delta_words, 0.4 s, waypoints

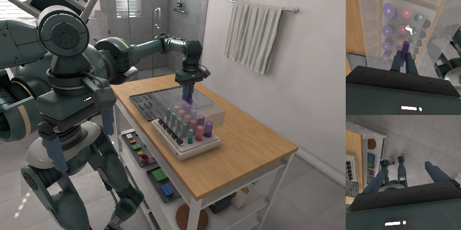R -152 282 329, 0 100 0, -46 0 -89, 110. L 85 443 858, 0 100 1, -87 1 -50, 13. Base. Camera 662, 2 53 85, 100 -5 0

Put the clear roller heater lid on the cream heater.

R right 0 L left 2 down 52 near 1 tipaway 0 close 13
